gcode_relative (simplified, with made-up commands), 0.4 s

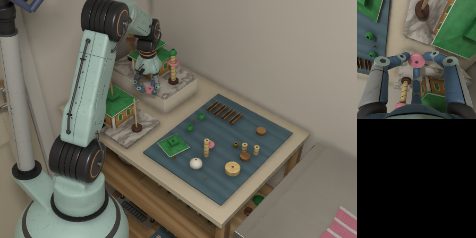R 425 217 139, 0 0 -100, 9 100 0, 35, tips 0 -24 147, 22 13 146, -24 14 146. Base. Camera -419 -787 1180, 52 53 -67, 71 -70 0

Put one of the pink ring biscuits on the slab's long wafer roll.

G91 G1 X-42.2 Y79.2 Z26.9 A0.0 B0.0 C0.0 S20.4
